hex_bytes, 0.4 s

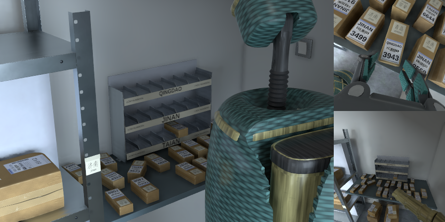R 281 858 1687, -34 89 32, 69 0 73, 66. Base. Camera 910, 0 35 94, 100 1 0

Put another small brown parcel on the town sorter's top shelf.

7968008C4800800800682800800800
